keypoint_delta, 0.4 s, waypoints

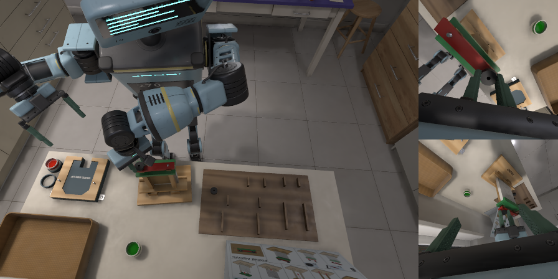R -416 586 384, 47 83 -30, 53 1 85, 110. L -217 697 315, 0 100 -1, -75 -1 -66, 27. Base. Camera 973, 1 86 51, 100 -1 0

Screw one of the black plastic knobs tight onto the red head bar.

R499501501500499500500499500 L500502500498501540505499459 B500500500
